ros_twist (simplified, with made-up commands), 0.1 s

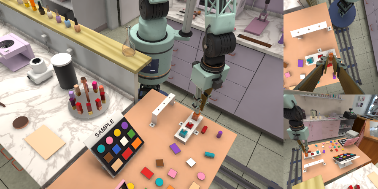R 559 283 105, 1 0 -100, -61 79 0, 17. Base. Camera 1231 105 854, -68 -9 -72, -15 99 1

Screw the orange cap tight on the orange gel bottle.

twist: {linear: {x: -0.001, y: 0.004, z: 0.000}, angular: {x: 0.02, y: 0.05, z: -0.02}}
gripper: {position: 0.028}
cmd_vel: {linear: {x: 0.000, y: 0.000}, angular: {z: 0.00}}
